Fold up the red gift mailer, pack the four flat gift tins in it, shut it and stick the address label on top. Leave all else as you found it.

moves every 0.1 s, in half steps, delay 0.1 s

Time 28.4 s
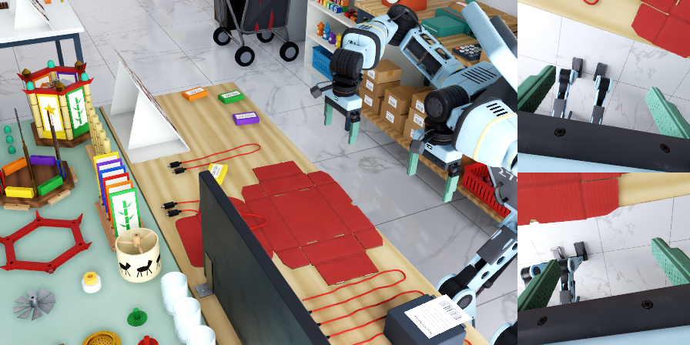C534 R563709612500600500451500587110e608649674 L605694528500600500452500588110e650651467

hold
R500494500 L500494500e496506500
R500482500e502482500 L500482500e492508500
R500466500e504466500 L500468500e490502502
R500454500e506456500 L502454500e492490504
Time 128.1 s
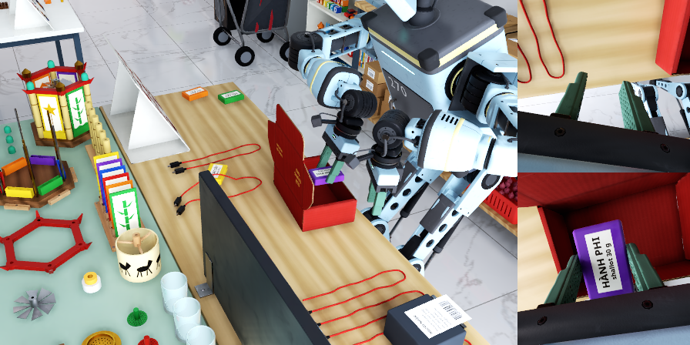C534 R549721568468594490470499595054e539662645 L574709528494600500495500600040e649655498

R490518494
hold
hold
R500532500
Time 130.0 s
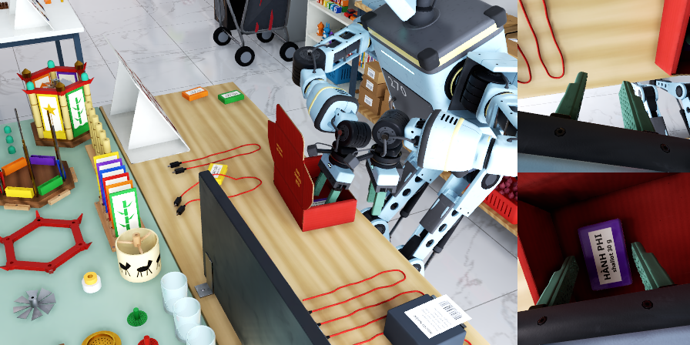C534 R549733567468594490469500595066e540668645 L574710528495600500495500600040e649655498

R512422504e496452498
R510428510
R495454544500494500500
R479480584500490500504
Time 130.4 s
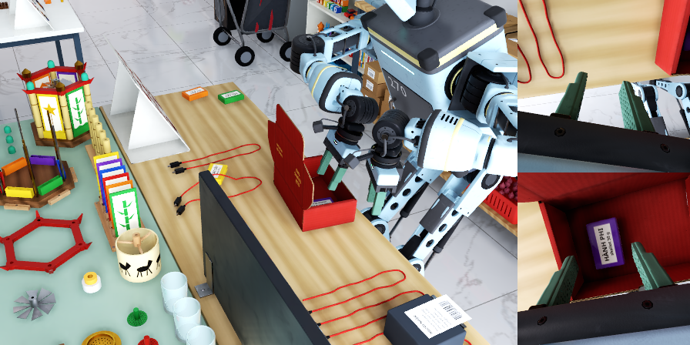C534 R551717569467594489469500595066e536660648 L574710528495600500495499600040e649656498

R468492606500488500500e439490595
R468494606500486500500e444488603
R470494606502486500500e452490605
R470496606502486500505e460492609
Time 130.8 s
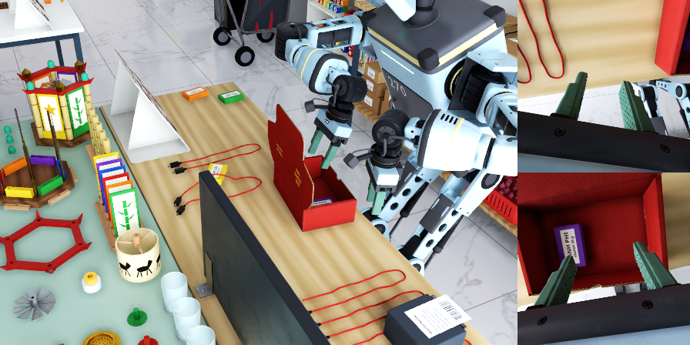C534 R545715591468594485459500591070e524657670 L574710528494600500495499600040e649655498

R470496606502486500500e468494614
R468494606502488500500e476494618
R468494606502488498500e486494620
R468496604500486498504e496494628
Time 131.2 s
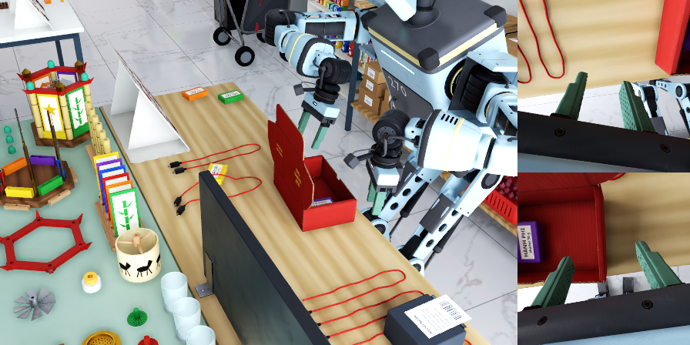C534 R538713614470594483451500587075e519656696 L574710528495600500495499600040e649656498

R460496599500484500500
R447494589502482500500
R425494561502478500500
R408496531502476500500
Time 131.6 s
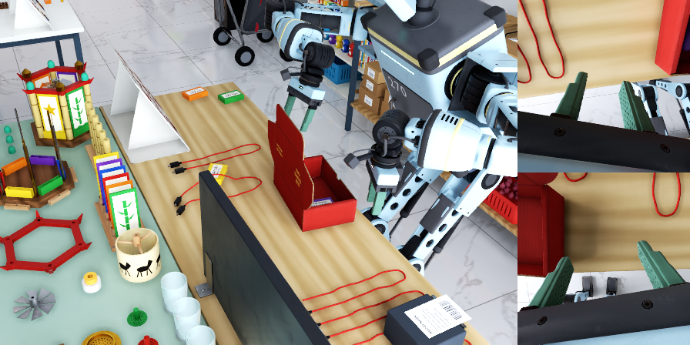C534 R528712634473594479439500580079e522656722 L574709528494600500495500600040e649656498

R398498500500474500500e510500528
R396500480500474500500e500498498
R396500470500474500500e494500482
R401500466500472500506
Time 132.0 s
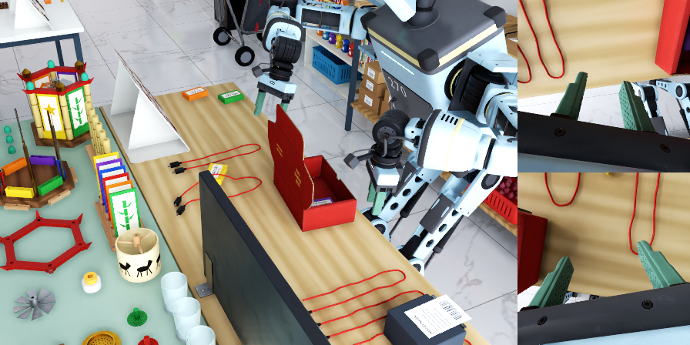C534 R506712634477594474425500567079e523656724 L574709528494600500495500600040e649655498

R409502463500468500500
R421502459500464500506
R435502457500462502500
R449504457500462502507
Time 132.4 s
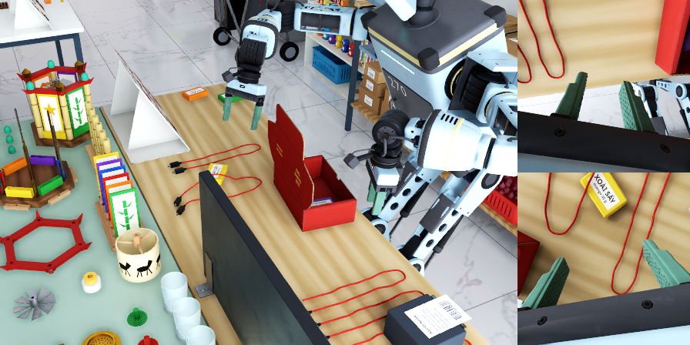C534 R487712626485594469411501546091e520659714 L574710528495600500495500600040e649655498

R455510457500462502500
R459520461500462502500
R470554474500472500500e497524452
R482578484500484500500
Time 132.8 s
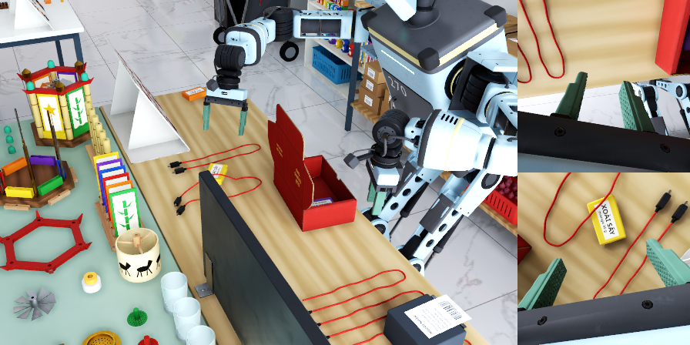C534 R477716617493594466402500520098e519663702 L574710528495600500495500600040e649655498

R494558494
hold
R500500500
hold
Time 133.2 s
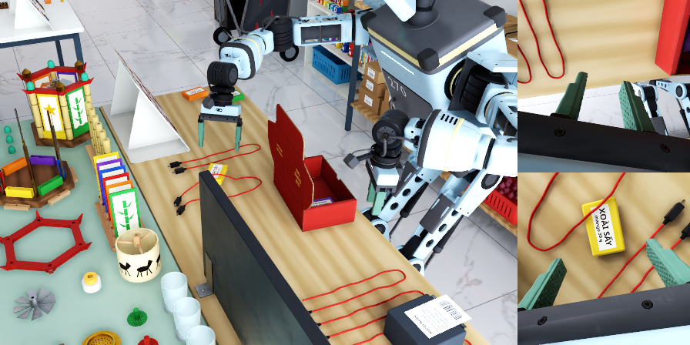C534 R476726616495594466401500516098e519666700 L574709528495600500495500600040e649656498

R500504498500500500486
R496526486
R494550476500502500478
R494560476
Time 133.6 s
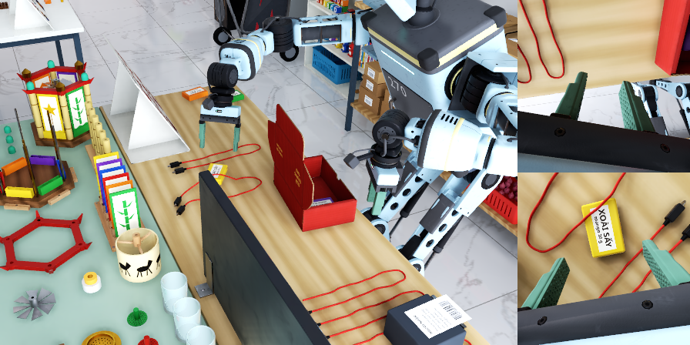C534 R475729614495594466401500516078e519670696 L574710528495600500495500600040e649656498

R494554482500500502497
R496548490
R498540494
R500524496
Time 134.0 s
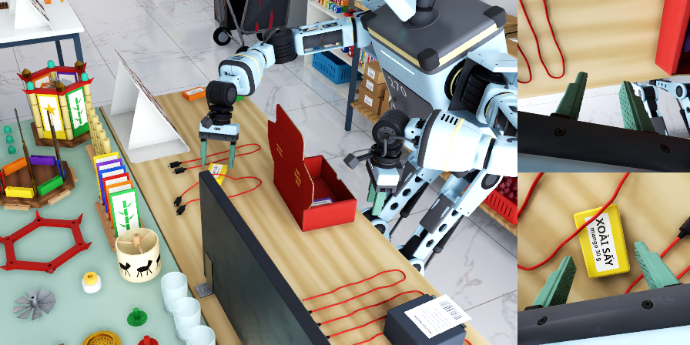C534 R474741611494594466401500517072e521676691 L574710528495600500495500600040e649656498

hold
hold
R500500500500500500470
hold
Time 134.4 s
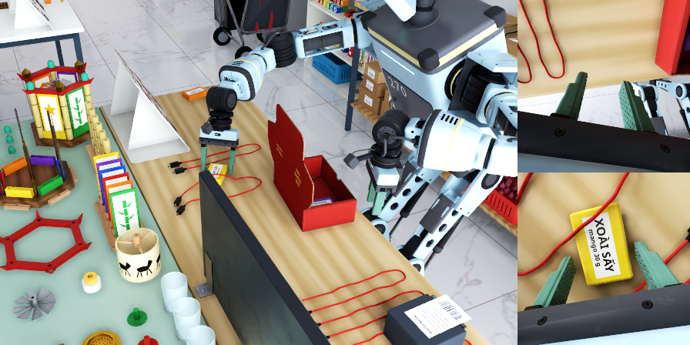C534 R474743610494594466401500516072e521676691 L574710528495600500495500600040e649656498

R500500500
hold
hold
hold
R502492512
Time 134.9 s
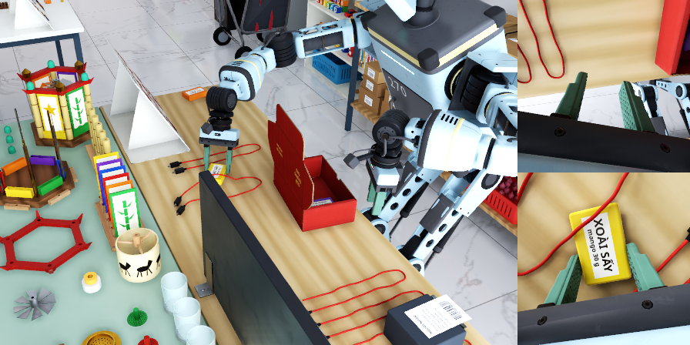C534 R474743610494594466401499516054e521676691 L574710528495600500495500600040e649656498

R504486524e496484530
R503484532
R505478534
R506448530
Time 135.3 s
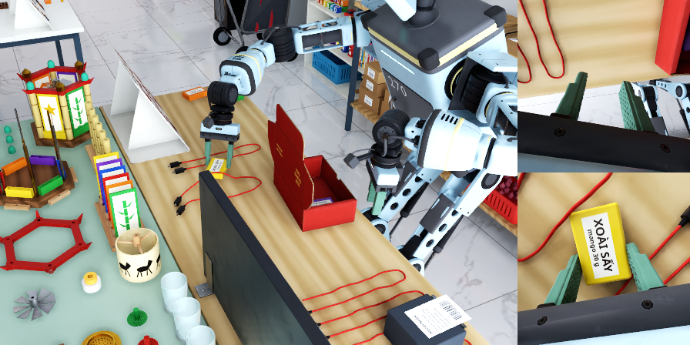C534 R475739616494594466401499517054e520673699 L574710528495600500495500600040e649655498

R506414524500502498500
R514404522500510498500
R524414526500518500500e499450546
R534440527500526500500
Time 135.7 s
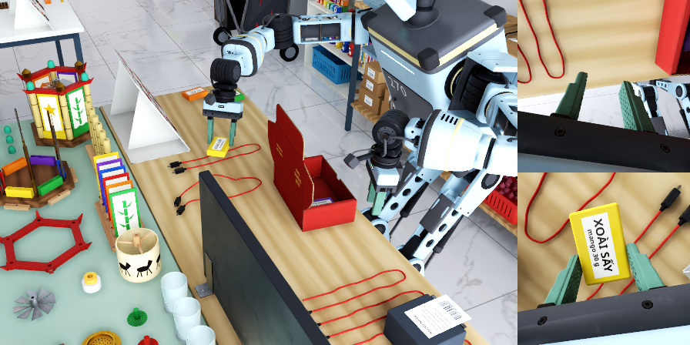C534 R478721622491594467403500524054e519664708 L574710528495600500495499600040e649655498

R540466525500532500500
R544482525500536500500
R548486525500538500500
R562492527500536498500
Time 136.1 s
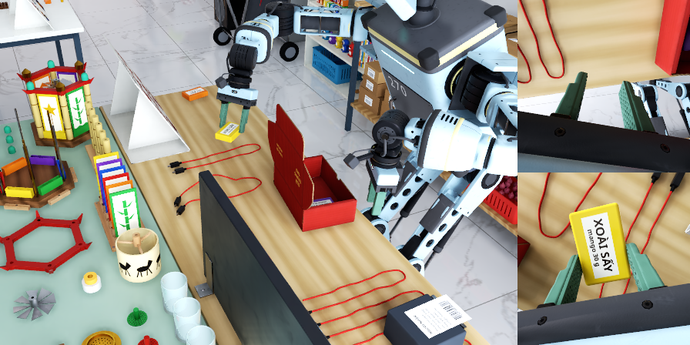C534 R487715627483594470412499548054e521659717 L574710528495600500495499600040e649655498

R574494529500534498500e509484538
R586496529500530498500e509486534
R596500530500528500500e508492526
R600500528500524500500e508496524
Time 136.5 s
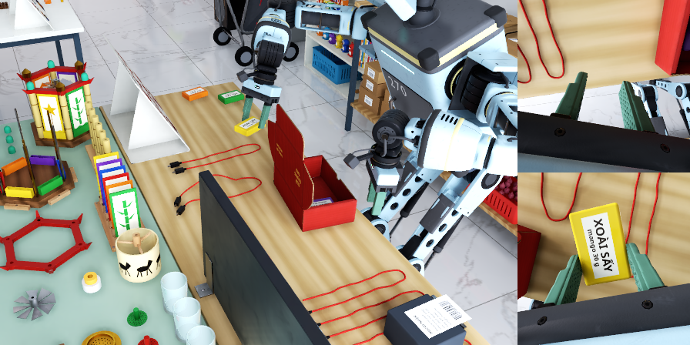C534 R506714634476594474426499567054e523657725 L574710528495600500495499600040e649656498

R602502526500524498500e504498510
R600500512500524498500e496496486
R596504492502524498500e485502454
R579498455500522500500e477498416
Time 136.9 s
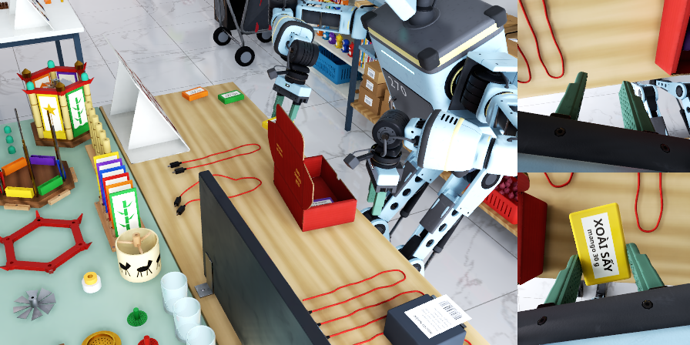C534 R527714636473594479439500579054e522656722 L574709528495600500495500600040e649655498

R557502425500518500500e478500386
R541500407500516500500e486500374
R536500401500514500500e496502374
R534500401498512500500e506502382
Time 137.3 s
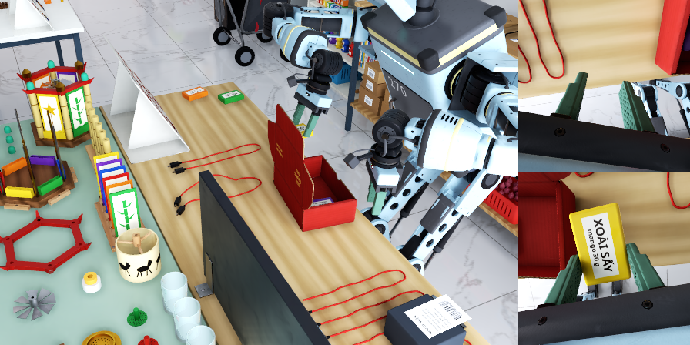C534 R538714618470594483450499586054e519656695 L574709528495600500495500600040e649655498

R532500400498512500500e516502384
R532498400498512500500e524502388
R532498400500512500500e532504390
R532498402500512500500e538504399
